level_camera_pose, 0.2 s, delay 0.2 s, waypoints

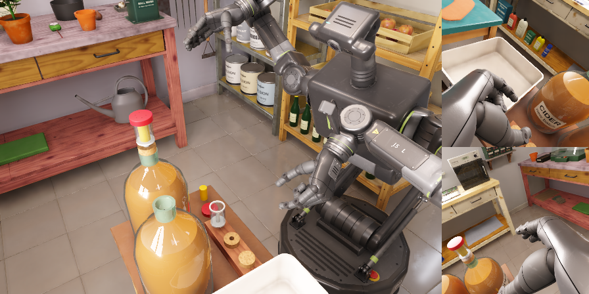R -45 319 892, -28 60 -75, -95 -7 30, 96, tips 15 -12 123, 21 106 124, 4 106 125, -13 107 122, -28 104 102. L 117 531 540, -80 60 9, 1 -15 99, 29, tips 15 -16 124, 16 -76 125, 6 -44 73, -10 -40 65, -21 -39 59. Camera 800, -2 59 80, 100 4 0
R489580473472560425405493530096t500500500i500500500m500500500r500500500l500500500 L529633385420560509501485599029t500500500i500500500m500500500r500500500l500500500

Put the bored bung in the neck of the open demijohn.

L521655393420560509500486599036t500504500i500494500m500500502r500500502l501500501
